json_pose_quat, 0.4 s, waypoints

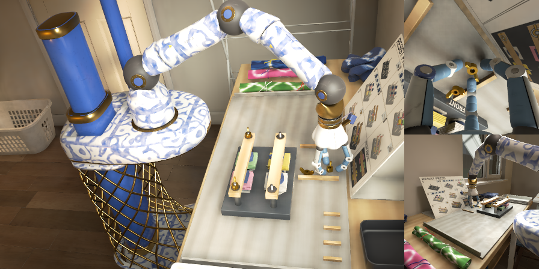R 614 -126 25, 0 -1 -100, 34 -94 1, 33, tips 0 -25 146, 21 12 146, -22 12 147. Base. Camera 604 -1027 830, -29 76 -58, 96 23 -18
{"arm": {"position": [0.614, -0.126, 0.025], "rotation": [0.004, 0.985, 0.171, -0.003], "gripper": 0.033, "thumb": [0.000, -0.025, 0.146], "index": [0.021, 0.012, 0.146], "middle": [-0.022, 0.012, 0.147]}, "base": [0.000, 0.000, 0.000]}

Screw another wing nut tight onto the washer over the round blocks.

{"arm": {"rotation": [0.004, 0.985, 0.171, -0.002], "gripper": 0.026, "thumb": [0.000, -0.020, 0.146], "index": [0.017, 0.010, 0.146], "middle": [-0.018, 0.009, 0.147]}}
